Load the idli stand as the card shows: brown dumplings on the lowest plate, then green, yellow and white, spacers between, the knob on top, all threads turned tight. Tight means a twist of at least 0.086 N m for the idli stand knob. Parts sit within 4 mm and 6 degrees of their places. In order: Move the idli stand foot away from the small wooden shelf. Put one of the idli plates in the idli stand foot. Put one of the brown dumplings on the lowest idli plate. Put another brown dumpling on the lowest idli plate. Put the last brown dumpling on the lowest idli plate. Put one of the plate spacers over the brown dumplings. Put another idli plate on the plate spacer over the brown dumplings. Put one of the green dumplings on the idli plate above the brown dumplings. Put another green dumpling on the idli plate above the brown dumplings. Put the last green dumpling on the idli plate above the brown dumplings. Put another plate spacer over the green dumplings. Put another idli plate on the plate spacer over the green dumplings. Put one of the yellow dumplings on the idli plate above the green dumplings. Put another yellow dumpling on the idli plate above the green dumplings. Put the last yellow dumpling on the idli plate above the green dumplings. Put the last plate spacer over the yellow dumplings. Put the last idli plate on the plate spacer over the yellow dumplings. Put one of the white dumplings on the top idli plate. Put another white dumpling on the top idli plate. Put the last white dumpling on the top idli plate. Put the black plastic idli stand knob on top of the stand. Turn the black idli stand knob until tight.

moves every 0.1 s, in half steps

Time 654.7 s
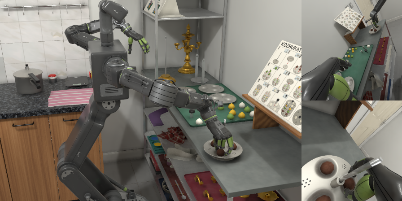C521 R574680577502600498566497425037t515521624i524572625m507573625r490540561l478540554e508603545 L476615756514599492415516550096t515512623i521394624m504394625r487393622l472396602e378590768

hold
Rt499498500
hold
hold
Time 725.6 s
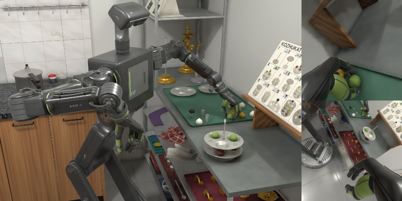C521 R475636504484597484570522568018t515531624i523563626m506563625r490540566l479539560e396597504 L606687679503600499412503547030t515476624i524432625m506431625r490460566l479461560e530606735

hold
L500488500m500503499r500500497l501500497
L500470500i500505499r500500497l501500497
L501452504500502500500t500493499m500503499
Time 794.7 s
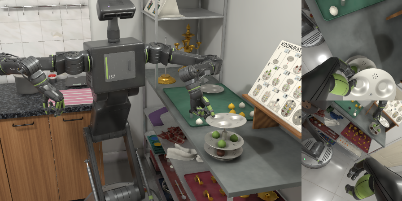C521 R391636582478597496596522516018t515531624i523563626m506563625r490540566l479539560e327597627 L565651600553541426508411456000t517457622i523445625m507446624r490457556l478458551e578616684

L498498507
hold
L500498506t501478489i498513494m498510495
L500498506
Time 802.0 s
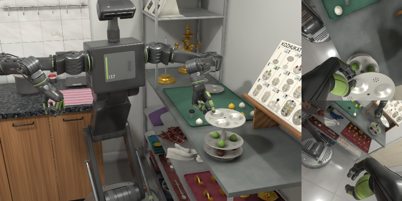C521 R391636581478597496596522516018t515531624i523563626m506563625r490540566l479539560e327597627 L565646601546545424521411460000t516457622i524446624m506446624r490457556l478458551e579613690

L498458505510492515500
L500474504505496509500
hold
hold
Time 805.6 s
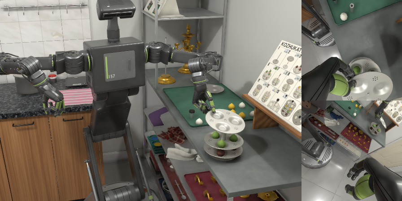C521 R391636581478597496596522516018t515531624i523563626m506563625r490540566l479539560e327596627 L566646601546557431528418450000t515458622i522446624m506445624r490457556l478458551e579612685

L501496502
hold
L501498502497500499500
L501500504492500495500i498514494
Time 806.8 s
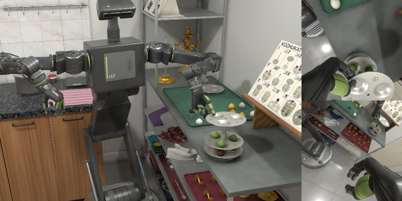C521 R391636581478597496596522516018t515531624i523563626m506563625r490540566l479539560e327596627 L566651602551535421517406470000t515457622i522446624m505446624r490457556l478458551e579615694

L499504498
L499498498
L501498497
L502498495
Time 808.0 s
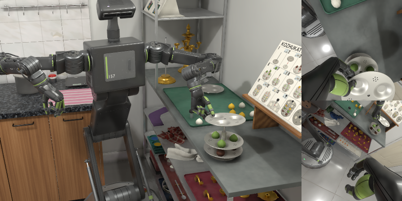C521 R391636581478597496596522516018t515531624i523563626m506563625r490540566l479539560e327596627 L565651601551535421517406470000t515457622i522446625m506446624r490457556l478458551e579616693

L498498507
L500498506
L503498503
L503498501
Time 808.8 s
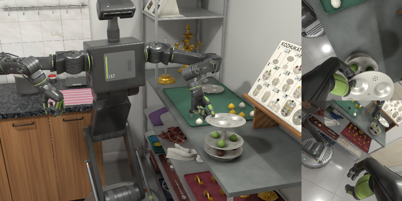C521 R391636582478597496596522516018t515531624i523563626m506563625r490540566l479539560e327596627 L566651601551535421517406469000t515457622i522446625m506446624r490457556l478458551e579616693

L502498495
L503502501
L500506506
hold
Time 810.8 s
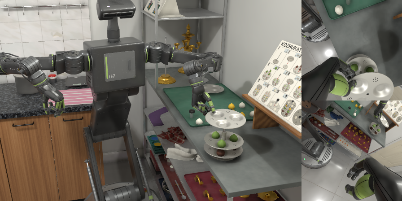C521 R391637581478597496596522516018t515531624i523563626m506563625r490540566l479539560e327596627 L566647602551543425520410462000t515457622i523446624m506445624r490457556l478458551e579614689

L504506509487498501500
L503508507490498502500
L502512506
L501518502
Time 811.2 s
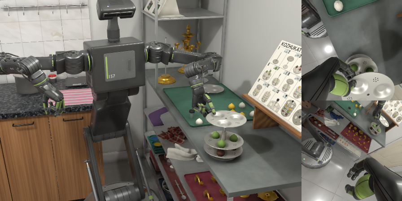C521 R391636582478597496596522516018t515531624i523563626m506563625r490540566l479539560e327596627 L566649602551539423521408467000t515457622i523446624m506445624r490457556l478458551e579615693

L500512500497500499500
L499504498
L501500497
L501498497
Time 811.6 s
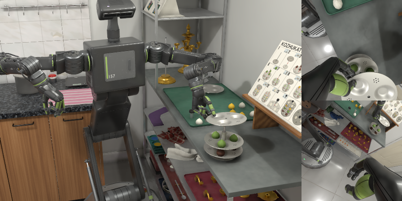C521 R391636581478597496596522516018t515531624i523563626m506563625r490540566l479539560e327596627 L567651602552538423521407468000t515457622i523446624m506446624r490457556l478458551e579615693

L501498497
L500498496
L495498498500500500500
L489498500
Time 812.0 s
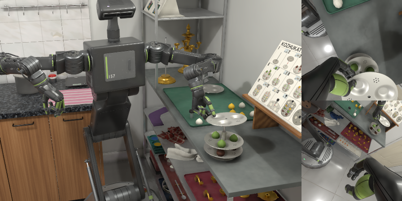C521 R391636581478597496596522516018t515531624i523563626m506563625r490540566l479539560e327596627 L566651601552538423521408468000t515457622i523446624m506446624r490457556l478458551e579616692

L491498504
L496498506
L498498507
L499498509
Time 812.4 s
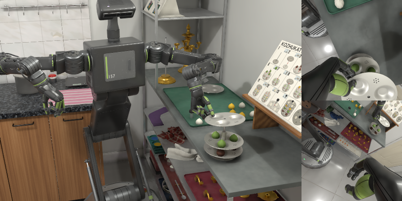C521 R391636581478597496596522516018t515531624i523563626m506563625r490540566l479539560e327596627 L565651601552538423521408468000t515457622i523446624m506446624r490457556l478458551e579616692

L499498509
L498498507
L505496507
L508496505t503477488m500509495
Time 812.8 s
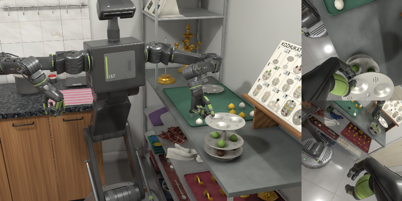C521 R391636581478597496596522516018t515531624i523563626m506563625r490540566l479539560e327596627 L566651602551538423521408468000t516457622i523446624m506445624r490457556l478458551e579616693

hold
L502498499
L501498497
L502498495
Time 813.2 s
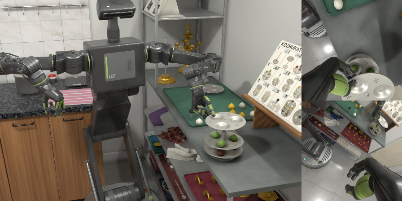C521 R391636582478597496596522516018t515531624i523563626m506563625r490540566l479539560e327596627 L566651602551538423521408468000t516457622i523446624m506445624r490457556l478458551e579616693

L502498495
L502498495
L499498496
L497498499
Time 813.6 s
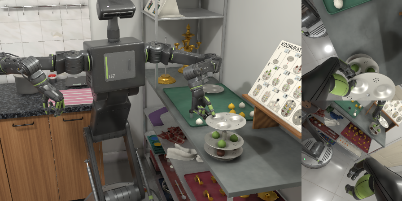C521 R391636582478597496596522516018t515531624i523563626m506563625r490540566l479539560e327596627 L566651601551538423521408468000t516457622i523446624m506445624r490457556l478458551e579616692

L496498501
L497498503
L500498504
L500496506
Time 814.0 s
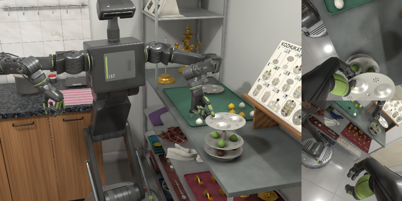C521 R391636581478597496596522516018t515531624i523563626m506563625r490540566l479539560e327596627 L565651601552538423521408468000t516457622i523446624m507445624r490457556l478458551e579616692

L498496507
L498498507
L501502504
L504506499
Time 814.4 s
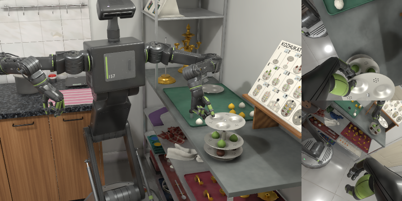C521 R391636581478597496596522516018t515531624i523563626m506563625r490540566l479539560e327596627 L565652602551538423521408468000t516457622i523446624m507445624r490457556l478458551e579616693

hold
hold
hold
Lt504477488m499510495
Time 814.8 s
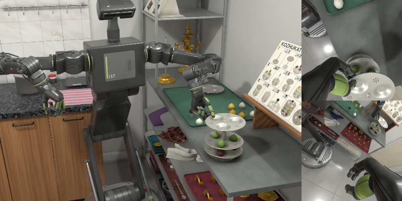C521 R391636581478597496596522516018t515531624i523563626m506563625r490540566l479539560e327596627 L566652601551538423521408468000t516457622i523446624m507445624r490457556l478458551e579616693

L501498502
L501504502
L501510502
L500508504
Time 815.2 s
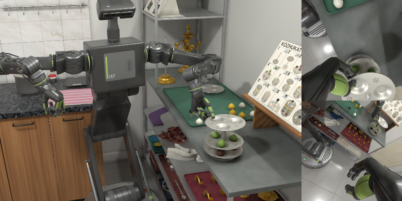C521 R391636581478597496596522516018t515531624i523563626m506563625r490540566l479539560e327596627 L566654601551538423521408468000t516457622i523446624m506445624r490457556l478458551e579617693

hold
hold
hold
L501510502
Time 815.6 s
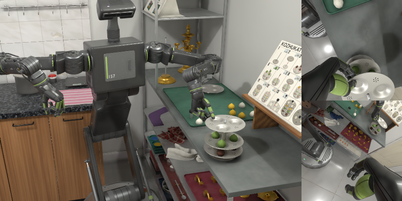C521 R391636581478597496596522516018t515531624i523563626m506563625r490540566l479539560e327596627 L566654602551538423521408468000t516457622i523446624m506445624r490457556l478458551e579617693

L499524503498500501500
L499536503499500503500
L499538503499498503500
L499532503
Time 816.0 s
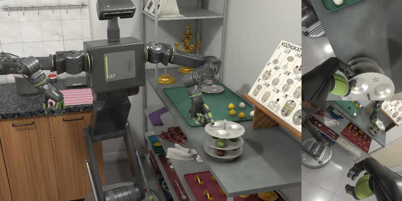C521 R391636581478597496596522516018t515531624i523563626m506563625r490540566l479539560e327596627 L565662602551539424523408468000t516457622i523446624m506445624r490457556l478458551e578619694

L499522503t503482492i498510497m499508497
L499510503t501494498i499503499m500503499
L500502504t500501500i500499500m500499500
Lt500503500i500497500m500496500
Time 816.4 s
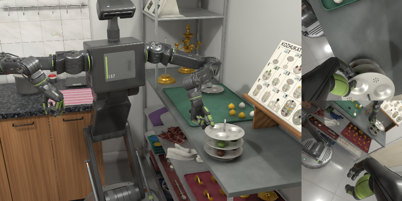C521 R391636581478597496596522516018t515531624i523563626m506563625r490540566l479539560e327596627 L565664602552539423522408469000t516459623i524445625m506444624r490457556l478458551e578620694

Lt500504500i500495500m500494500
Lt500508501i500492500m500493501r500502503l500502504
Lt499510501i500494500r500502506l500501503
Lt499507501r500500505l501502506
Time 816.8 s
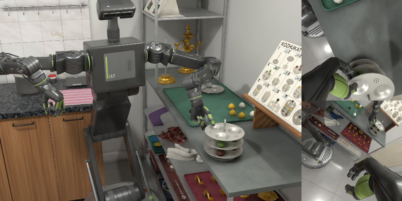C521 R391636581478597496596522516018t515531624i523563626m506563625r490540566l479539560e327596627 L565665602551539423522408469016t515468623i524438625m506437625r490459560l478459554e578620694

Lt500503501r500500503l501501502
Lr500500502l501502503
Lr500500502l501501503
Lr500500502
Lr500500502
L497498503l500500501
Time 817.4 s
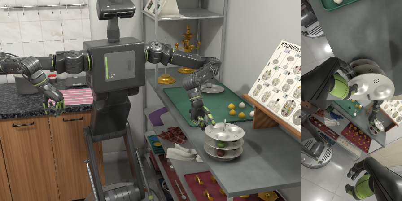C521 R391636581478597496596522516018t515531624i523563626m506563625r490540566l479539560e327596627 L565665602551539423522408469017t515469624i524437625m506437625r490459564l479461559e578620694

L489498515r500501501
L479496528r500501501
L472488539
L470480544t500507500i500493500m500493500r500500501
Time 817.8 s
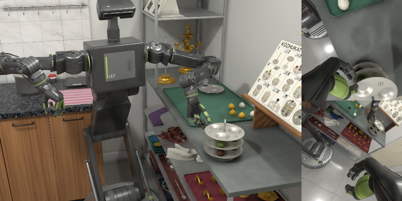C521 R391636581478597496596522516018t515531624i523563626m506563625r490540566l479539560e327596627 L560663608551538423522408469018t515469624i524437625m506437625r490460565l479461559e578620696

L475472551499496503500t500515500i500485500m500485500
L483470551498490505500m500486500
L501476547494480511500
L514486542491472516500t500504500
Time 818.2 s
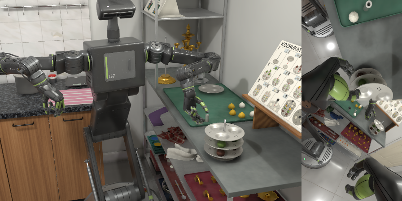C521 R391636582478597496596522516018t515531624i523563626m506563625r490540566l479539560e327596627 L559658618557539428531408474046t515484624i524423625m506422625r490460566l479461559e579616703

L522492541491470521500
L526494539491468521500
L528494539490468519500
L527494541492468518500
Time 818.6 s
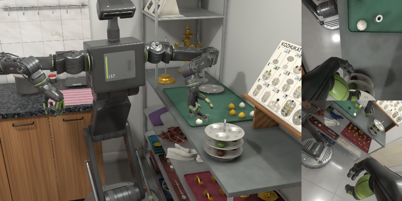C521 R391636582478597496596522516018t515531624i523563626m506563625r490540566l479539560e327596627 L564657626565543438547412488048t515485624i524422625m506422625r490460566l479461559e579611714

L527494541492468518500
L528494539490470519500
L529494540490468519500
L529492540490468519500
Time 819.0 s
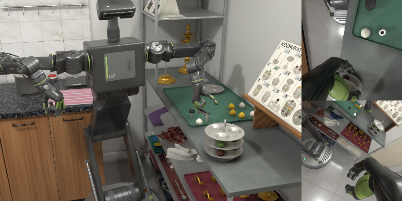C521 R391636582478597496596522516018t515531624i523563626m506563625r490540566l479539560e327596627 L571656636572550453560421508048t515485624i524422625m506422625r490460566l479461559e576604725

L529492540490468519500
L529494540492470518500
L529494540492470518500
L528494539490468519500e474474544
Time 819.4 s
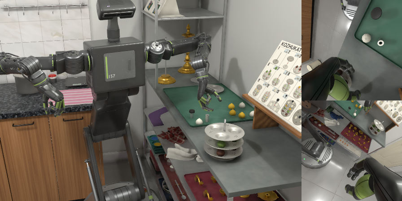C521 R391636582478597496596522516018t515531624i523563626m506563625r490540566l479539560e327596627 L576656644574557465566429525048t515485624i524422625m506422625r490460566l479461559e571596736

L530492538490468519500
L530492540490468519500
L529494540490468519500
L528496539492468518500
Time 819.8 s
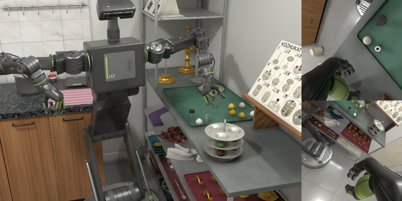C521 R391636582478597496596522516018t515531624i523563626m506563625r490540566l479539560e327597627 L583655654572566480566443549048t515485624i524422625m506422625r490460566l479461559e565591745

L530496538492468518500
L530496538490470519500
L528496539490470519500
L528496539490468519500
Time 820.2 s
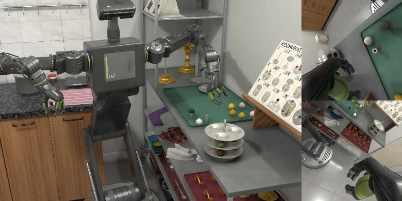C521 R391636582478597496596522516018t515531624i523563626m506563625r490540566l479539560e327597627 L589654663565575491560456567048t515485624i524422625m506422625r490460566l479461559e559587751

L528498539492468518500e477496524
L526500539492468518500
L525502537490470519500
L527502537490468519500
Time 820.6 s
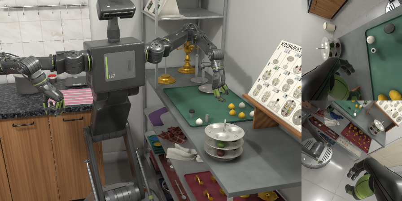C521 R391636582478597496596522516018t515531624i523563626m506563625r490540566l479539560e327597627 L594655671555584499548469582048t515485624i524422625m506422625r490460566l479461559e554585756

L525502537492468518500
L525504537492468518500
L523506538491470521500
L523504536490470519500
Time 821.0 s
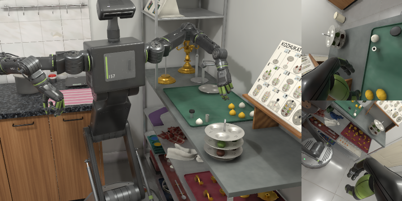C521 R391636582478597496596522516018t515531624i523563626m506563625r490540566l479539560e327597627 L599656680541591505531481593048t515485624i524422625m506422625r490460566l479461559e551585759

L523506538492468518500
L525508542492470518500
L531516557491474521500
L537524574489476521500
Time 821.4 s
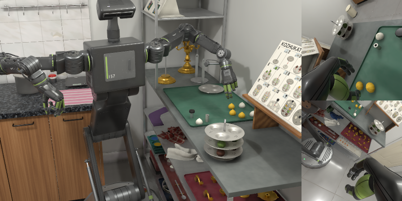C521 R391636582478597496596522516018t515531624i523563626m506563625r490540566l479539560e327597627 L605660691526596506513491599048t515485624i524422625m506422625r490460566l479461559e548587761

L540532587488476524500
L539538590488476524500
L536544587488476524500
L530544578490478523500
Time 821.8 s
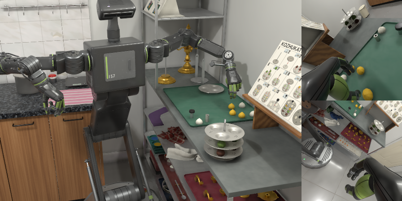C521 R391636582478597496596522516018t515531624i523563626m506563625r490540566l479539560e327597627 L612668710508600499495501600048t515485624i524422625m506422625r490460566l479461559e546595764

L521536560494484517500
L513526538496490512500
L505512518498494505500
L501502504
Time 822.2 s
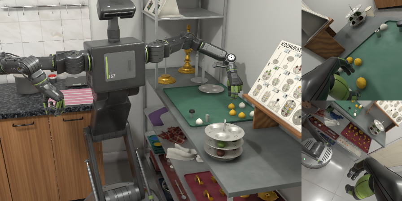C521 R391636582478597496596522516018t515531624i523563626m506563625r490540566l479539560e327597627 L614673717500600496488504599048t515485624i524422625m506422625r490460566l479461559e548599763

L499498498
hold
hold
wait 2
L500498494
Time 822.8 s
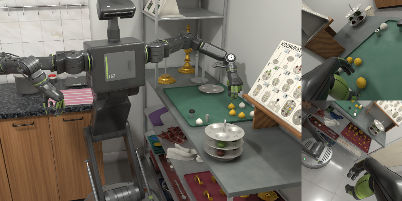C521 R391636582478597496596522516018t515531624i523563626m506563625r490540566l479539560e327597627 L614673717501600497488503599048t515485624i524422625m506422625r490460566l479461559e548599763

hold
hold
hold
L500512496
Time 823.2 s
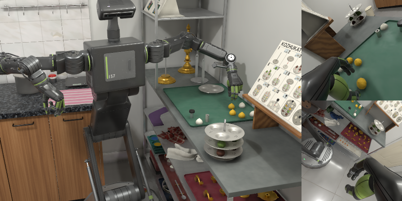C521 R391636582478597496596522516018t515531624i523563626m506563625r490540566l479539560e327597627 L614673716501600497488503599048t515485624i524422625m506422625r490460566l479461559e548599763

L502528493503500501500
L503544492
L503550492
L502544495
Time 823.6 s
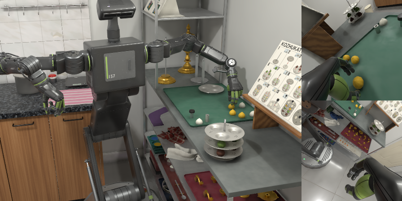C521 R391636582478597496596522516018t515531624i523563626m506563625r490540566l479539560e327597627 L615682715500600498488502599048t515485624i524422625m506422625r490460566l479461559e551603761

L501532497t500494500i500504501m500505500
L499518498
L497506499t500494500i500504500m500505500
L499502498t500496500i500506500m500505500
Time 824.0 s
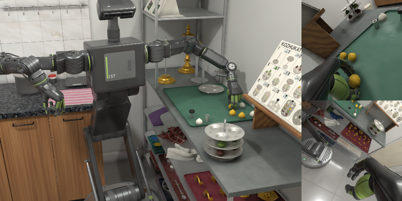C521 R391636582478597496596522516018t515531624i523563626m506563625r490540566l479539560e327597627 L615687715500600498488502599039t515480624i524426626m506427625r490460566l479461559e552605760

L499502498t500496500i500506500m500505500
L499502498t500496500i500505500m500505500
L500502500t500496500i500506500m500505500
Lt499500500i500501500m500501500
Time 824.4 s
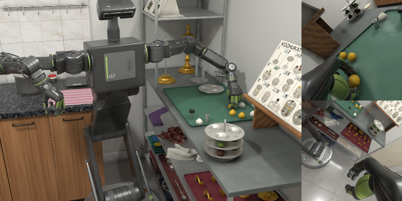C521 R391636582478597496596522516018t515531624i523563626m506563625r490540566l479539560e327597627 L615687715500600498488502599030t515476625i524431626m506432626r490460566l479461559e552605760

Lt500496499i500503499m500502499r500500499
Lt501491498i499504498m500503498r500500497l500499498
Lt501488497i499506498m500505498l501500497
L499496498r500500497l501499497
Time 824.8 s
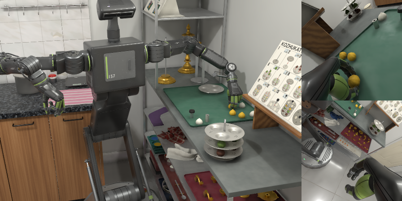C521 R391636582478597496596522516018t515531624i523563626m506563625r490540566l479539560e327597627 L615688715500600498488502599027t515475624i524433625m506433625r490459564l479461557e552605760

L499482498r500500497l501499498
L499462496i499506499l501500498
L490440485500502500500m500505499r500500497l500500498
L478428470500506500500l500500498
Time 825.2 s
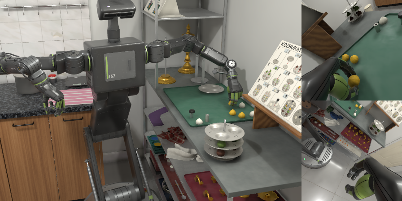C521 R391636582478597496596522516018t515531624i523563626m506563625r490540566l479539560e327597627 L614681714500600498489502599025t515474624i523434625m506434625r490460561l479460555e550602761

L462436446500510500500
L448456426500514500500t501490498r500499497l500499498
L442468417501518502500
L440470416499518503500e506476493
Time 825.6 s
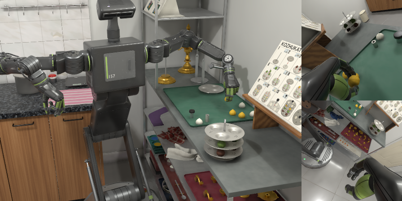C521 R391636582478597496596522516018t515531624i523563626m506563625r490540566l479539560e327597627 L604670701500600498499502600024t515473624i523434625m507434625r490459558l479459552e548596763

L440470416498518501500i500506499m499505499r500499499l500499499
L440472418500518500500
L442472417500518500500
L443472415498518501500r499499499
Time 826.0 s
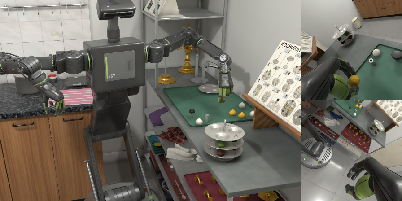C521 R391636582478597496596522516018t515531624i523563626m506563625r490540566l479539560e327596627 L591664683500600498512502599023t515473624i524435625m506435625r490458557l478458551e551592760

L448472411499518503500
L456472408501516502500
L465474404500516500500
L471476402498518501500
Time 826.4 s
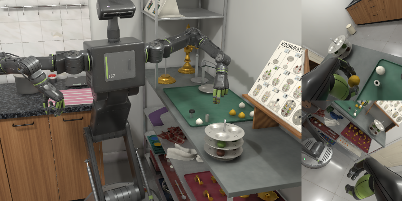C521 R391636582478597496596522516018t515531624i523563626m506563625r490540566l479539560e327596627 L582659663499600498524502597023t515473624i524435625m506435625r490457556l478458551e559592752

L478478399498518501500
L488478397500514500500
L494480397500504500500
L500482399500494500500
